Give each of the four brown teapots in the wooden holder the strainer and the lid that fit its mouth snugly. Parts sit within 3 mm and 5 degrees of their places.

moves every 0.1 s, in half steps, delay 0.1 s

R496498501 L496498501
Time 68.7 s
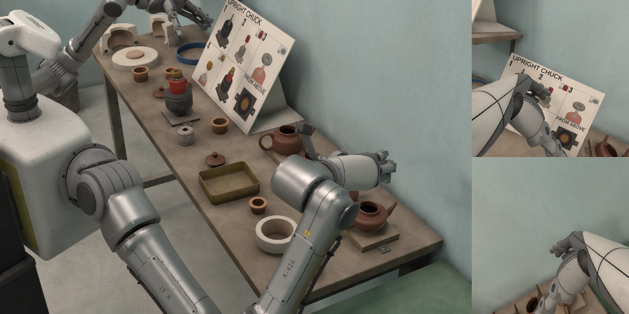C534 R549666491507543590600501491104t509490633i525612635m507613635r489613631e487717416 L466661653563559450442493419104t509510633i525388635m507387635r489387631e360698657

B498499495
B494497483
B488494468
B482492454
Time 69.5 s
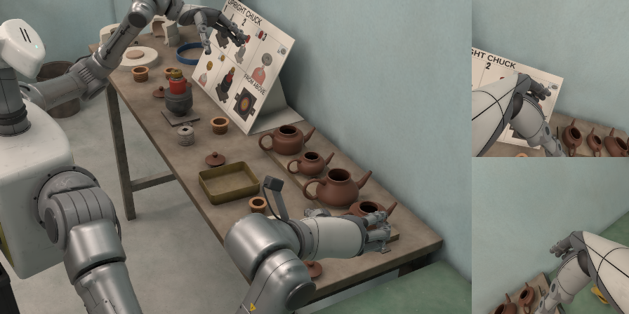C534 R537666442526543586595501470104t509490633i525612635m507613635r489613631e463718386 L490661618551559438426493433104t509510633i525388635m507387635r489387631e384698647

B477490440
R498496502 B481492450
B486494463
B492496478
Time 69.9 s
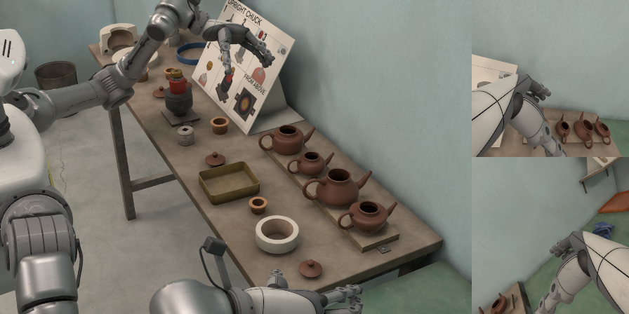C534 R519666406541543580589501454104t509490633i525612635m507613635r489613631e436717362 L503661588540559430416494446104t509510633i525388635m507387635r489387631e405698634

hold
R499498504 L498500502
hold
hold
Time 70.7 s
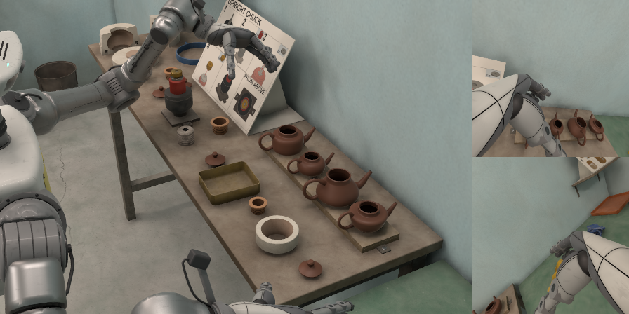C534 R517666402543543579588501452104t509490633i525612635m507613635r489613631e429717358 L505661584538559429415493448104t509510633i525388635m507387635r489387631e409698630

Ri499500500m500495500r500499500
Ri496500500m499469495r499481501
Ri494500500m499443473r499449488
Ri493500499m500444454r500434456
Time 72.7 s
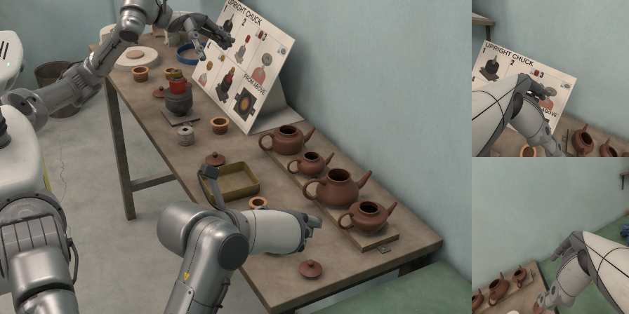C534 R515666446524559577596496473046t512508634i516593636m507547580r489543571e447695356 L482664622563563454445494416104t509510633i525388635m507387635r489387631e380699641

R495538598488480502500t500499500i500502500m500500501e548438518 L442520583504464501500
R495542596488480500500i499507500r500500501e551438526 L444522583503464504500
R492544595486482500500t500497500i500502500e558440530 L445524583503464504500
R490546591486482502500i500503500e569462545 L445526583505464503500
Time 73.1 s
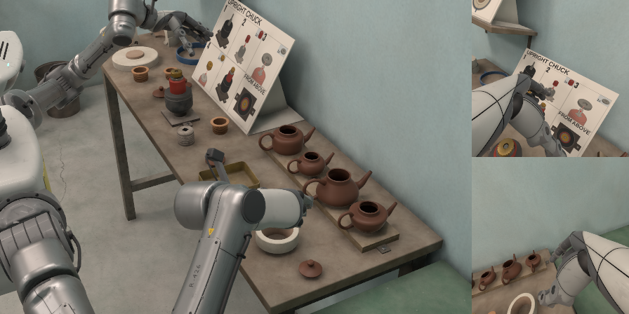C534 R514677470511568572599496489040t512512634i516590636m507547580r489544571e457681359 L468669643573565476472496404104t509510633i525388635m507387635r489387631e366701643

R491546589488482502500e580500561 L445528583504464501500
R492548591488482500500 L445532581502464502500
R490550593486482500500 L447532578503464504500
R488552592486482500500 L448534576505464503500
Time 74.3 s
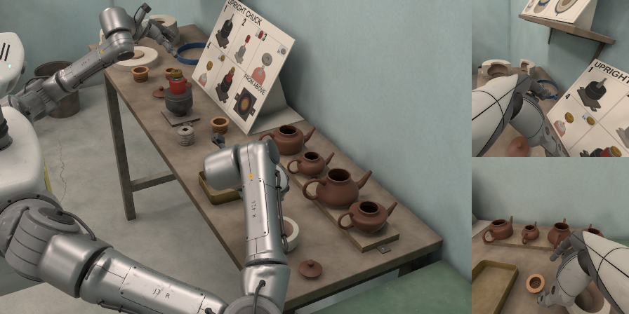C534 R507710523487585550597501524044t512510634i516593636m507547580r489544571e497693408 L447685679573567513518500402104t509510633i525388635m507387635r489387631e347709640

R498502502
hold
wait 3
R499498494 L499496496
L499496494
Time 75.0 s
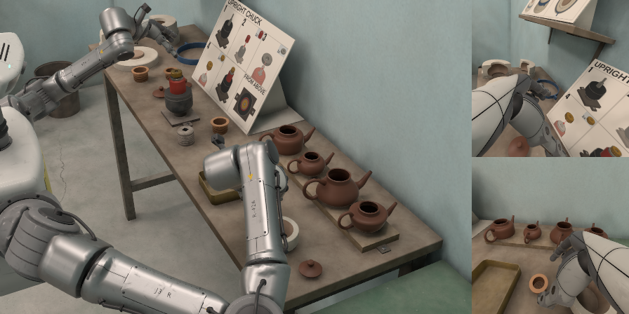C534 R507711525487585551597501524044t512510634i516593636m507547580r489544571e497695410 L447685679573567514518500402104t509510633i525388635m507387635r489387631e347710640

hold
R497498496
hold
R500500498t500499500 L500496498
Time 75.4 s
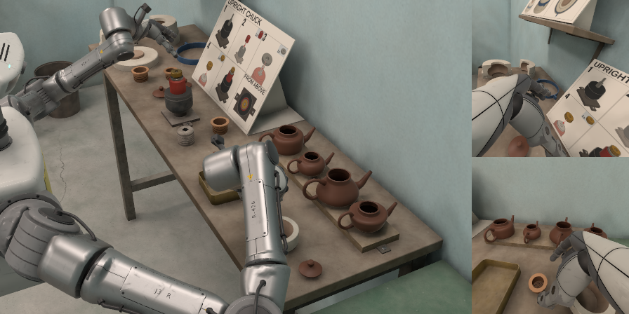C534 R507711524487585551597501524044t512510634i516593636m507547580r489544571e497695409 L447685678573567514518500402104t509510633i525388635m507387635r489387631e347709640

R499514504t501502500i500496500
R494530513
R493538519
R494540521500500498500t501502500i500496500
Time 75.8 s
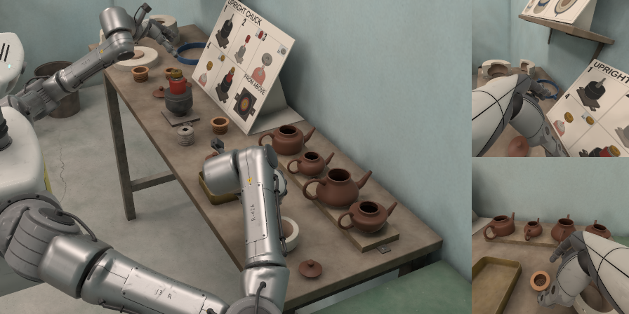C534 R506715526486585551597501524041t512511634i516589636m507547580r489544571e497697411 L447685678573567514518500402104t509510633i525388635m507387635r489387631e348709640

R493534516i500496500
R494524511t501502500i500496500
R497512505t501502500i500495500
Ri500495500
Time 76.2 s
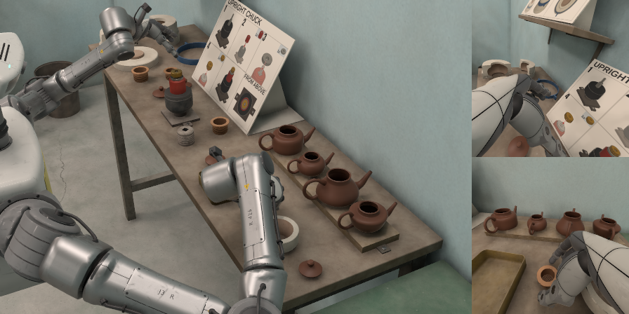C534 R505722530487585550597501524037t512513634i516585636m507547580r489544571e497701414 L447685678573567514518500402104t509510633i525388635m507387635r489387631e348709640

Rt501503500i500494500
Ri500494500
Rt501503500i500494500
Rt501503500i500494500
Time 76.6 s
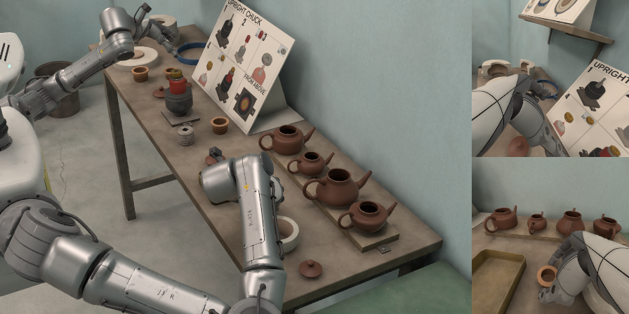C534 R505722530487585550597500524031t513516634i517578636m507547580r489544571e497702414 L447685678573567514518500402104t509510633i525388635m507387635r489387631e348709640

Rt501504500i500494499
Rt500499500i500498499
Rt500504500i500495499
Rt501509499i501491498m500500497r500500497
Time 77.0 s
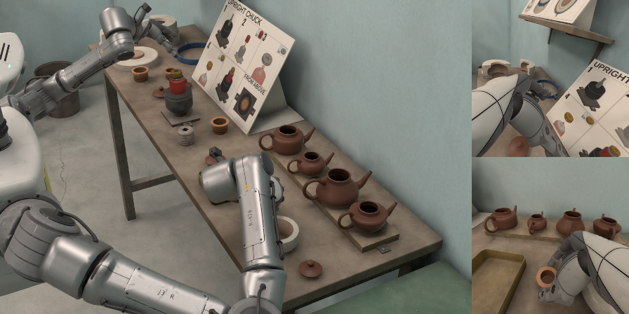C534 R505722530487585550597500524028t513516634i517574635m507547580r489544571e497702414 L447685678573567513518500402104t509510633i525388635m507387635r489387631e347709640

Rt501514498i501488497
Rt501513498m500500496r500500497
Rt501513498i501488497m500500497r500500497
Rt500512498m500500497r500500497
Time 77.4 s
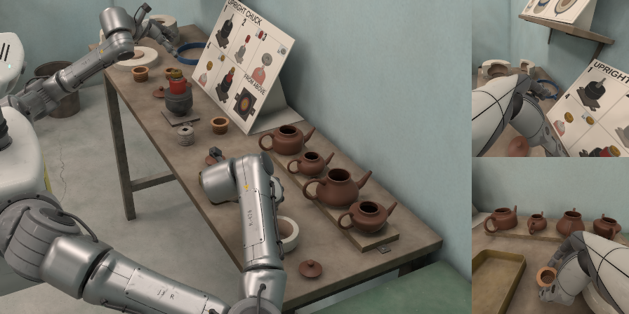C534 R505722530487585550597500524026t513518634i516573635m507547576r489544568e497702414 L447685678573567513518500402104t509510633i525388635m507387635r489387631e348709640

R500496498t500512498m500500497r500500497
R505478503t500512499m500500497r500501497
R515456514500502500500t500513499m500500497r500501497
R532440531496514501500t500513499m500500497r500501497
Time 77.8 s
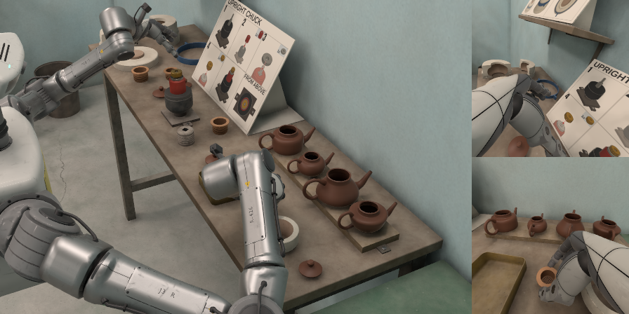C534 R506719531487585550597500524026t513518634i516573635m507547573r489545564e497701415 L447685678573567514518500402104t509510633i525388635m507387635r489387631e348709640

R547434547492526499500t500513498m500500497r500501497
R557438557490532500500t500513498m500500497
R564444562488534500500t500513498m500501498r500501499e522450614 L498498498
R569452567487534498500t500512498m500501498e513454620
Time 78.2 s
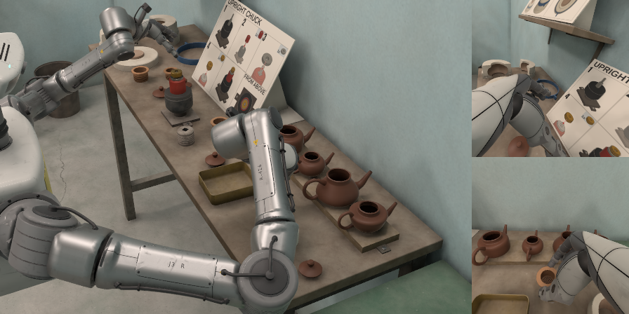C534 R518707542495588547600502505026t513518634i516573635m507548569r489546561e503691431 L447685678573567514518500402104t509510633i525388635m507387635r489387631e348709640

R569462569489536498500t500512498
R569478569489534498500t500512498e497444610
R566490566491532497500t500513498e491438599
R556504551495522497500t500513498
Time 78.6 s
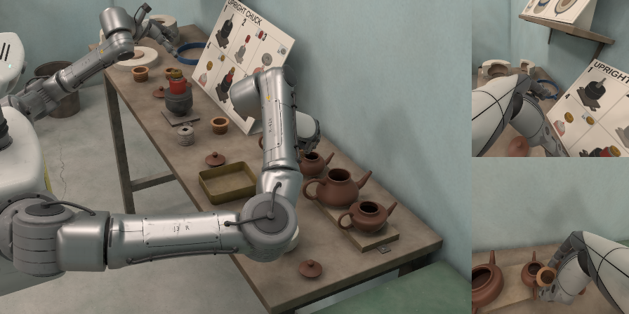C534 R534701557505592538598502480026t513518634i516573635m507548567r489546561e505679456 L447685678573567514518500402104t509510633i525388635m507387635r489387631e347709640

R540512534497510496500t500513498
R523512514t500513498
Rt500512498
Rt500512498
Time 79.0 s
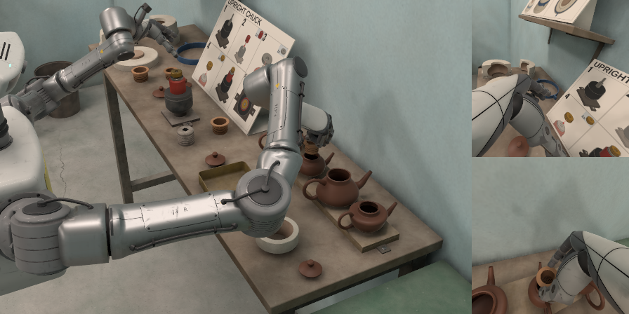C534 R541703564509593535596501473026t513518634i516573635m507548567r489546561e503674467 L447685678573567514518500402104t509510633i525388635m507387635r489387631e347709640

Rt500512498
Rt500513498
R500504500t499513498i502489498
R500510502498500502500t499513498
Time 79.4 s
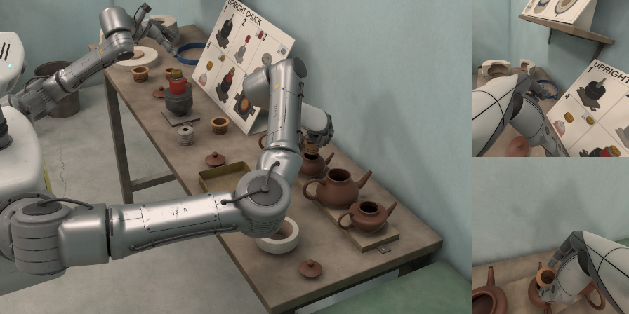C534 R541703564510593536596501473026t513518634i516573635m507548567r489546561e503674467 L447685678573567514518500402104t509510633i525388635m507387635r489387631e347709640

R500510500t499512498
R500508498t499512498i501488497
R499506496t499512498
R500504498t499512498
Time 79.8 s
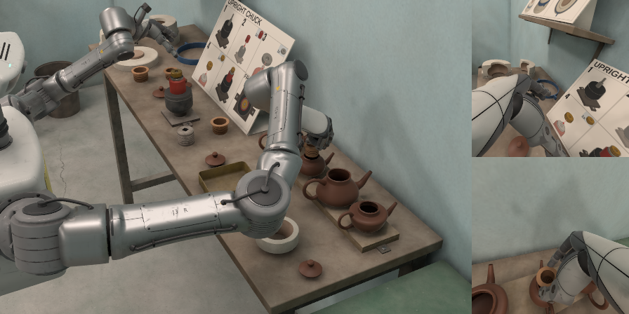C534 R541705564508593535596501473026t513519634i517573636m507548567r489546561e503675468 L447685678573567513518500402104t509510633i525388635m507387635r489387631e347709640

R500502500t499512498
R500502502t499512498
R500502498504500499500t499512498
R497502494506500499500t499512498
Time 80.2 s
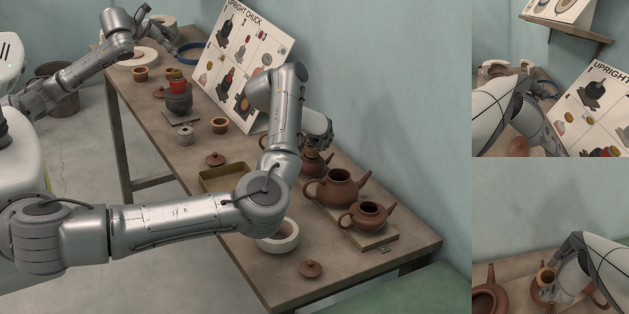C534 R542706565509593535596501473026t513518634i516573635m507548567r489546561e503676468 L447685678573567513518500402104t509510633i525388635m507387635r489387631e347709640

R496504490513500496500t499512498
R496506487521500494500t499512498
R496510489520498497500t499512498
R499512492514498498500t498512498
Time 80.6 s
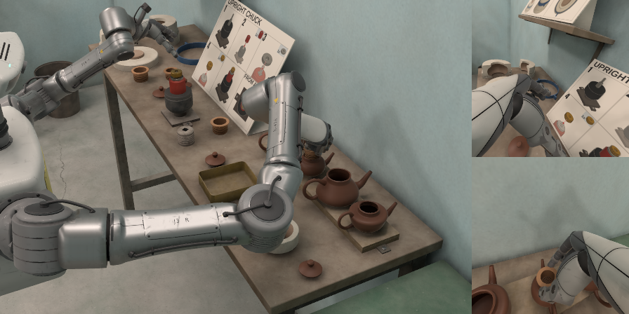C534 R541708564511588545596502473026t513518634i516573635m507548567r489546561e504680463 L447685678573567513518500402104t509510633i525388635m507387635r489387631e347709640

R497512496t498512498
R498512498t498512498
R500512498t498512498
R499512496t498512498
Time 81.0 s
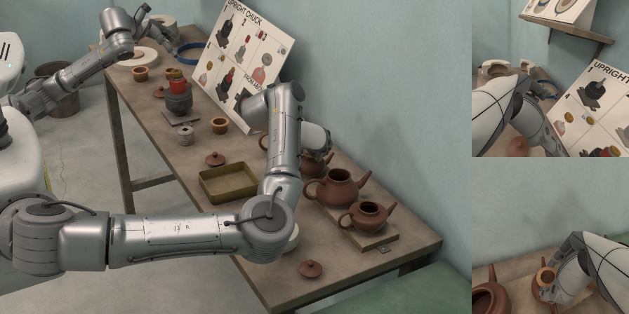C534 R541711564512586549596502474026t513518634i516573635m507548567r489546561e504683460 L447685678573567513518500402104t509510633i525388635m507387635r489387631e347709640

Rt498512498
Rt498512498
Rt498512498
Rt498512498
Rt498512498
Rt498512498 Li499500500m500505500r500501500
Rt498512498 Li496500500m499530495r499519501
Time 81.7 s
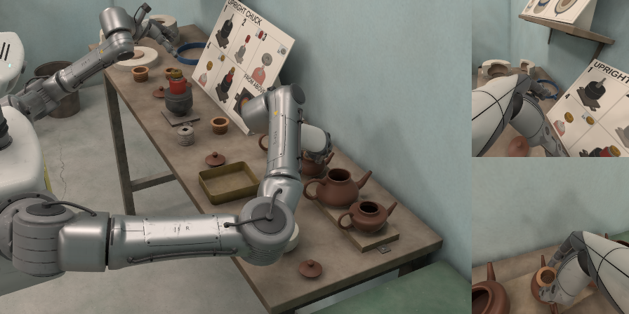C534 R541712563512586549596502474026t513518634i516573635m507548567r489546561e504684459 L447685678573567513518500402104t509510633i525388635m507387635r489387631e347709640

Rt497512498 Li493500500m499557473r499551488
Rt497512498 Li493500500m500556455r500566456
Rt497512498 Lm501532453r501547446
Rt497512498 Lm500510472r502518458
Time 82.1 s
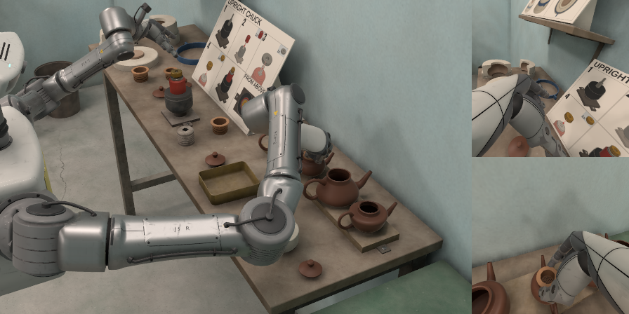C534 R541712563512586549596502474026t513518634i516573635m507548567r489546561e504684459 L447685678573567514518500402076t509510633i518389635m505449600r488450604e347709640

Rt497512498 Lm501502489
Rt497512498 Lm500501496r501501493
Rt497512498 Lr500500495
Rt498510498i502491498 L496498499t500497501i499506502m500500499
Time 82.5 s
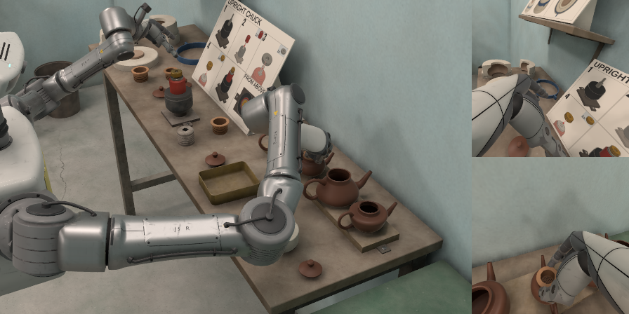C534 R541712563512586549596502474026t513518634i516573635m507548567r489546561e504684459 L447685678573567514518500402074t509510633i517388634m507453581r490457575e347709640

Rt499504500i501496500 L481508505t501493501i500510502
Rt500499500i499500500 L462518515500496500500t502490501i500509501
R498496498i499501500 L451524519500484500500t501491500i500504500
R498494498t500499500 L451526519500472500500t501498499i500502499
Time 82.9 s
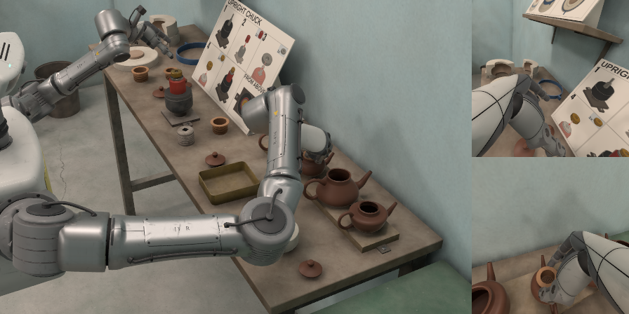C534 R541712563512586549596502474028t513517634i516574636m507548567r489546561e504684459 L442688681573567515521500402060t510501634i516398636m506453580r489457571e344711638

R499488496i500501500 L452526517498464500500t501498500i500502500
R499482492t500498500i501502500 L452528517498462500500t500495501i500507501m500500499r500499499
R498472490t499494500i500508500m500499503r500499503 L452528518500462500500t500498500i500501500m501500500r500499500e497510494
R498466488t499493500i500512500m500498507r500499506 L453528520498462500500t500495500i500504500m500500499e499508496
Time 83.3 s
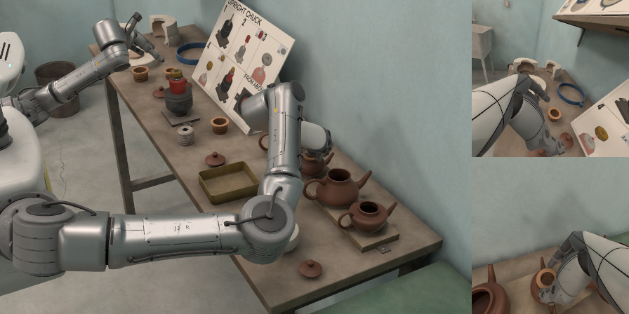C534 R541709563512586549596502474031t513516634i516576636m507548567r489546561e504683459 L431694686567567533545498411053t511497634i516402636m507453580r489456571e341716636

R498464468502502498500t499496500m500499509r500497507e504494479 L453528522498462500500t500491500i500509500m500500497r500500497e506510497
R502464441504504497500t500499500m500499508r500498507 L455528522498462500500t500502500i500498500m499500500r500501500e508510497
R504468416506506497500t500502500m500500506 L457528522500462500500m500500501
R503470402506510497500t500503500r500500503 L457528524500462502500r500500502
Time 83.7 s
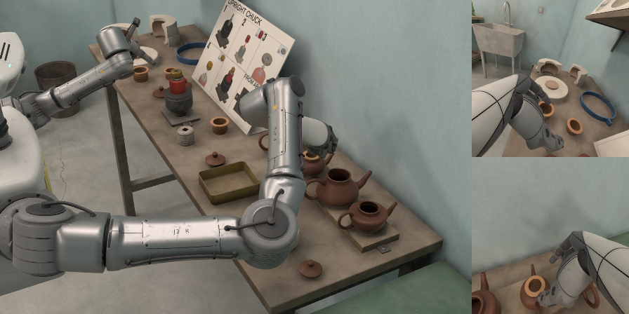C534 R541702554514585551596501472040t512510634i516587636m507546577r489543569e505681453 L420701692555567549568497427049t511493634i516405636m506453579r489457570e340718635

R502476396508512497500 L458530526498462502500
R502478394508512497500t500502500e494504410 L460530527498462500500
R504480394508512497500e490506406 L464528529500474500500
R504480394508512497500e484500407 L470524526e487502496
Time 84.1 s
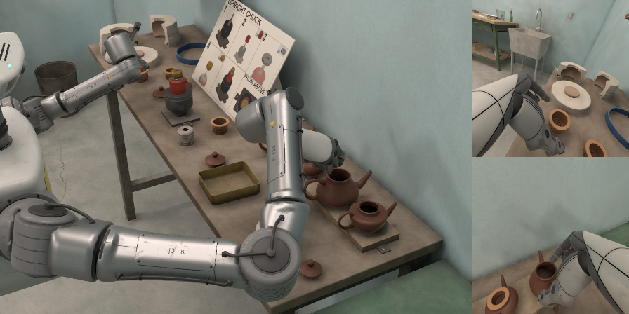C534 R542697535521582554594500465038t512513634i516587636m507547580r489543571e505680433 L412708698542568560584496445055t511498634i516400636m507453580r489456571e342721634

R502480394508512497500 L480514516500496500500e487498498
R502482394510512496500
R503484392508512497500
R503484392508512497500
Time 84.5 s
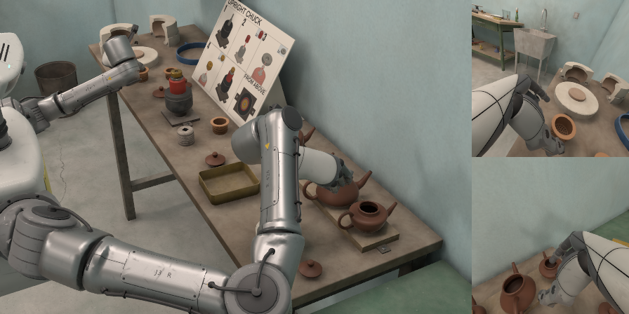C534 R543692509529577557589499455037t513513634i516587636m507547580r489543571e500679412 L408711702539568562586496450055t511498634i516400636m507453580r489456571e340721633

R504484394508512497500 L498498498
R504484396507512495500
R502484396509512494500
R502484394510512496500
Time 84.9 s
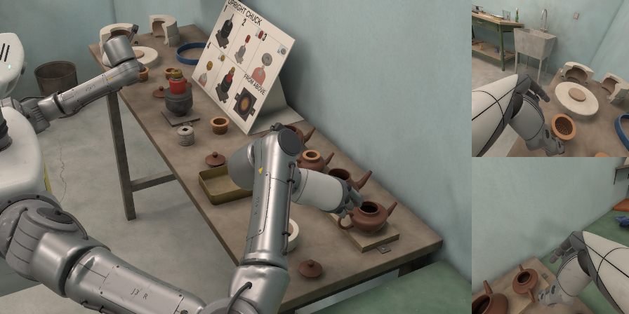C534 R544689486538572558585499447037t513513634i516587636m507547580r489543571e490675391 L408711702539568562586496450055t511498634i516400636m507453580r489456571e340721633

R502486398508512497500
R501486404508512497500
R503490422
R502492443
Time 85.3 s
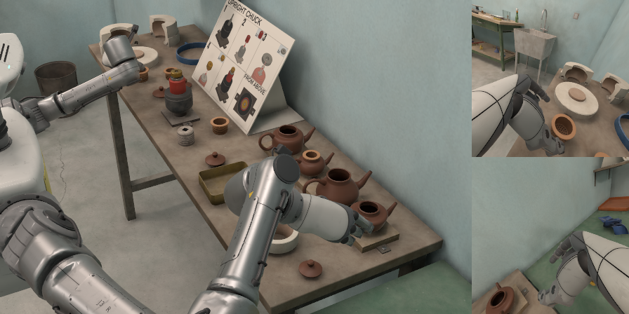C534 R545686465545567559580500440037t513514634i516587636m507547580r489543571e474667372 L408711702539568562586496450055t511498634i516400636m507453580r489456571e340721633

R501496469
R498498490
hold
hold
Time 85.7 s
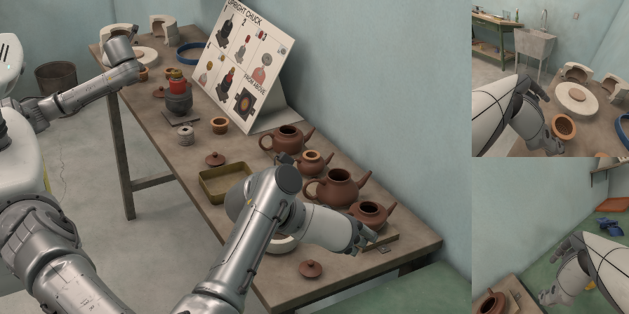C534 R546685460544567559580500440037t513514634i516587636m507547580r489543571e467661367 L408711702539568562586496450055t511498634i516400636m507453580r489456571e340721633

R498498498
hold
R498498498500500498500
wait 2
L506512509t500499500i500501500
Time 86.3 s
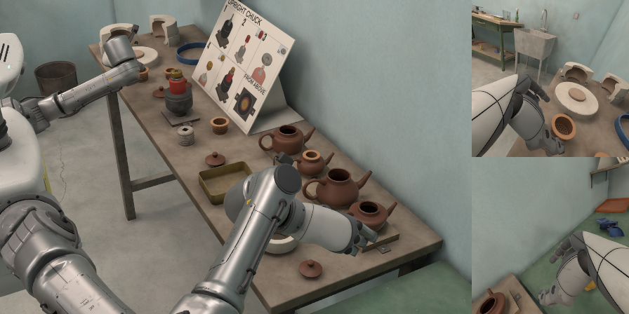C534 R546685460545567559580499440037t513514634i516587636m507547580r489543571e466661367 L408711702539568562586496450055t511498634i516400636m507453580r489456571e340721633

L512524520t501497500i500503500
L517532527
L517532527t501497500i500503500
R496498499 L514524520t501497500i500503500
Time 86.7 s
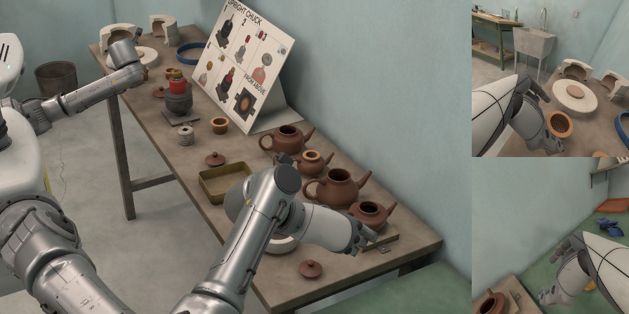C534 R546685460545567559580499440037t513514634i516587636m507547580r489543571e466661367 L410716706538569562587497450052t511496634i516403636m507453580r489456571e342723633

R496498499 L508516513t501497500
L503508508t501497500i500503500
Lt501496500i500503500
L498498498i500503500
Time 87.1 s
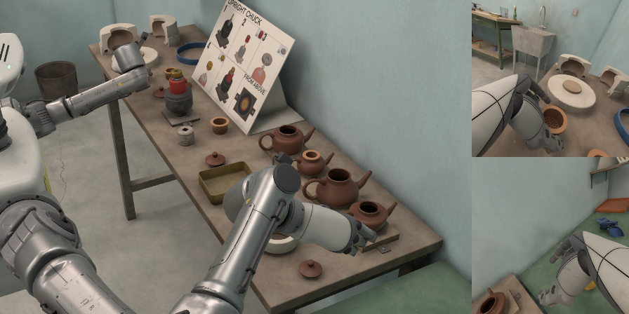C534 R545685460545567559580499440037t513514634i516587636m507547580r489543571e466661367 L413720710539568562586497450047t512492634i516406636m507453580r489456571e344724633

Lt501497500i500503500
Lt501497500i500503500
Li500503500
Lt501497500i500504500
Li500504500
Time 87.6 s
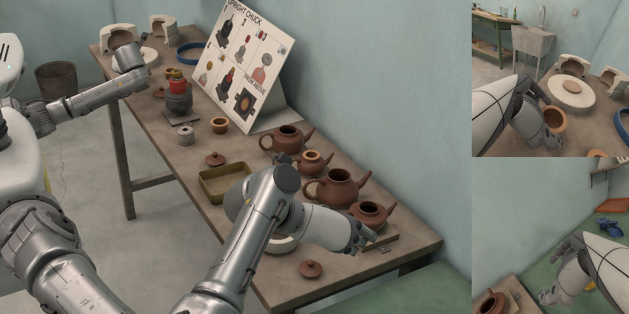C534 R545685460545567559580499440037t513514634i516587636m507547580r489543571e466661367 L413720710539568562586496450039t512487634i517412636m507453580r489456571e344724633

Li500504500
Lt500502500i500501500
Lt500497500i500504499m500500499r500500499
Lt500492500i500509499m500500497r500500497
Lt501489499i501511499
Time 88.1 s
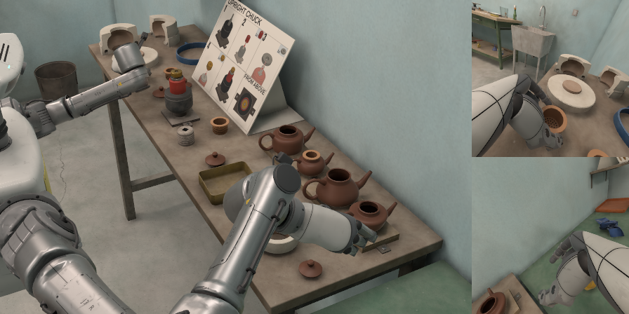C534 R545685460545567559580499440037t513514634i516587636m507547580r489543571e466661367 L413720710539568562586496450039t512488634i516413636m507453580r489456571e344724633

Lt500489499m500500497r500500497
L500494498t500488499i501511499m500500497r500500497
L505472491500502500500t501488499m500500497r500500497e506484509
Re507512503 L511444482500504500500t500488499m500500497r500500497e513474516
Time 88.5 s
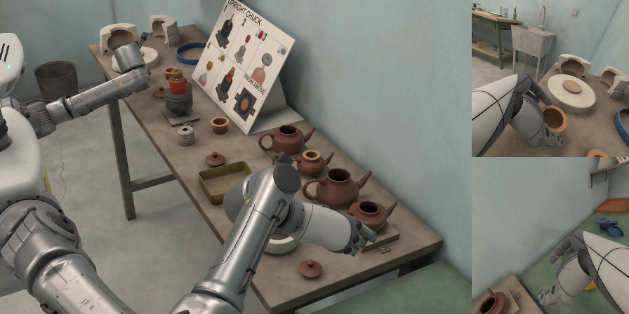C534 R545685460545567559580499440037t513514634i516587636m507547580r489543571e466661367 L413720710539568562586496450036t513486634i517415636m507453576r489456567e344724633

L524426465500512502500t500488499m500500497r500499497e517472517
L536418451500520502500t500488499m500500497r500499497e522470519
L545418441498524502500t500488499m500500497r500499497e525470518
L548424437498524502500t500488499m500500497e531472517
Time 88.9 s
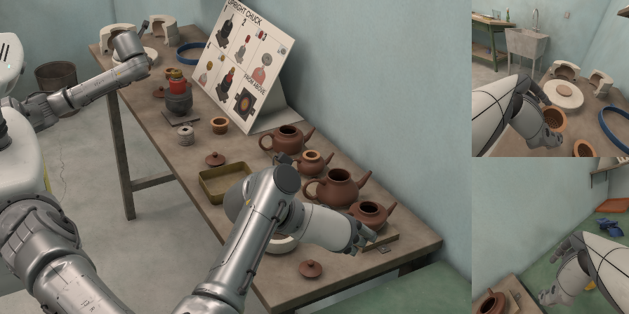C534 R545685460545567559580499440037t513514634i516587636m507547580r489543571e467662367 L418706703543569559582498443036t513486634i516416636m507453572r489456563e347718636

L551430432500524502500t500488499m500499497r500499498e532466519
L555434429500526502500t500488499e513428528
L556438427498526502500t500488499r500498499e496400533
L556440425498526502500t500488499e499398529
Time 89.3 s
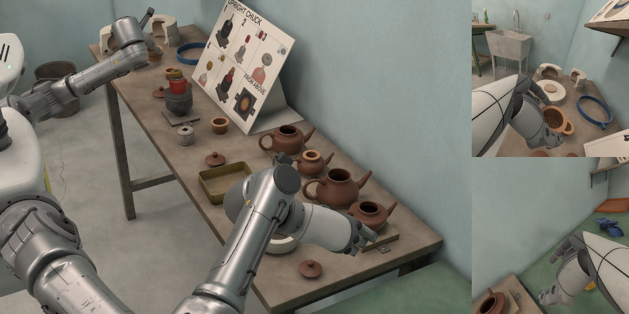C534 R545685460545567559580499440037t513514634i516587636m507547580r489543571e467662367 L430691688552569550570499429036t513486634i516416636m507452568r489454561e351708641

L558446425498528502500t500488499e512414520
L560450425496528503500t500488499e527422516
L560452423496526503500t500488499e539432512
L561454420498526502500t500489499e546442508
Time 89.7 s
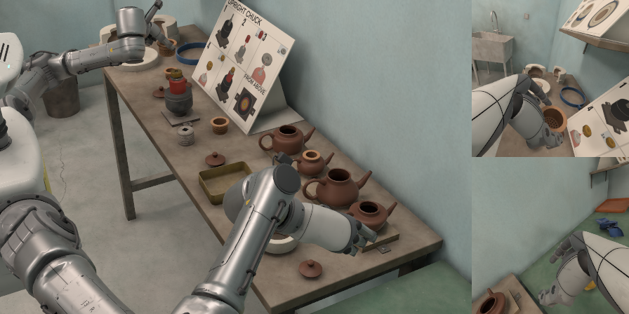C534 R545685460545567559580499440037t513514634i516587636m507547580r489543571e467662367 L444679671558571540556501417036t513486634i516416636m507452568r489453560e354688646

Re502500502 L563456420498528500500t500489499e547448504
L563460420498528500500t500488499e551456501
L563462418498528502500t500488499e561460499
L565470418498526502500t499488498e566468496
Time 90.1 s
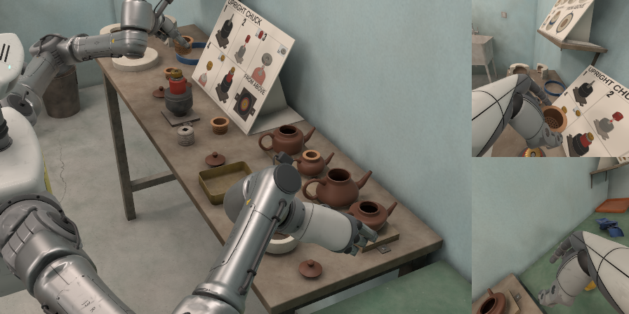C534 R545685460545567559580499440037t513514634i516587636m507547580r489543571e467662367 L458670654563572528539501408036t513486634i516416636m507452568r489453560e365676647

L569472417498526502500t499489498e568464492
L569474417498528502500t499489499e557450490
L566476415498528500500t499489499e547438488
L566480415498526500500t499489499e548434483
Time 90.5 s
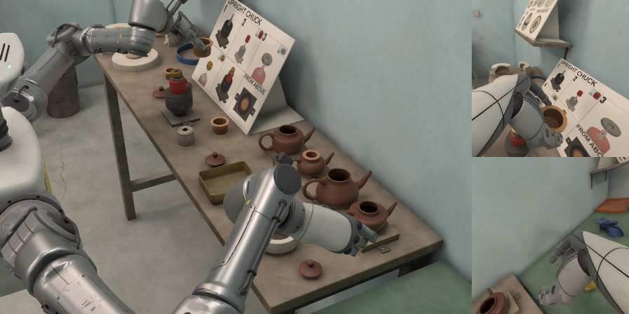C534 R545685460545567559580499440037t513514634i516587636m507547580r489543571e467662367 L473665635565574516521502402036t513486634i516416636m507452568r489453560e379667645

L566484415498526502500t499488499e554452482
L569488417496526503500t499488499e567476478
L571494417496526501500t499488499
L571496417498526500500t499488499
